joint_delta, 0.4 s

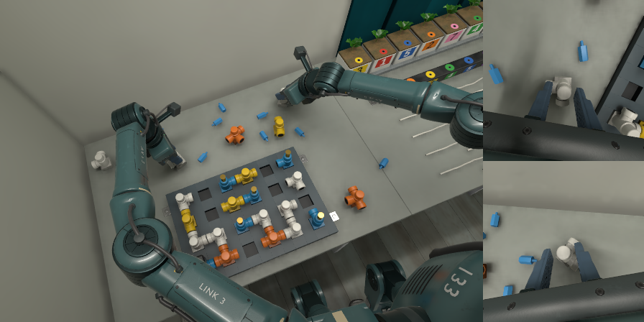R joints 85 -9 -112 36 -91 38 25, 690 83 61, 55 29 -78, 46 -89 -1, 34. L joints 87 49 -101 49 -70 76 -76, 575 433 60, 6 -20 -98, -95 -30 0, 34. Torso joints 377. Base. Camera 147 300 798, 44 -5 -90, -24 -97 -6

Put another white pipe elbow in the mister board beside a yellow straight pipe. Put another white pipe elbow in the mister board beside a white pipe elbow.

R503502500504500502502483 L503504500508499500504484 B500500500
